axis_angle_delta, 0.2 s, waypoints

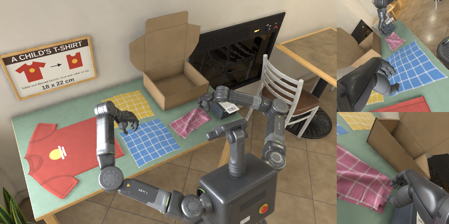R 610 -227 44, 0 -7 -100, 100 7 -1, 27, tips 15 26 124, 21 67 125, 4 69 125, -12 69 121, -28 71 109. L 602 249 122, 0 0 -100, -12 99 0, 29, tips 15 -25 124, 21 -69 125, 4 -69 125, -12 -69 122, -27 -71 109. Base. Camera -236 574 1157, 59 -38 -71, -51 -86 4

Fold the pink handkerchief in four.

right position: 0.0 -0.1 -1.3; gripper: 2.5; thumb: 0.0 -0.1 0.0; index: 0.0 0.1 0.0; middle: -0.1 0.0 0.0; ring: 0.0 0.0 0.0; little: 0.0 0.0 0.0
left position: 0.0 0.1 0.0; rotation: -0.01 0.04 -1.00 1.5; gripper: 2.9; thumb: 0.0 0.1 0.0; index: 0.0 0.0 0.0; middle: 0.0 0.0 0.0; ring: 0.0 -0.1 0.0; little: -0.1 0.0 0.0
base: 0.0 0.0 0.0
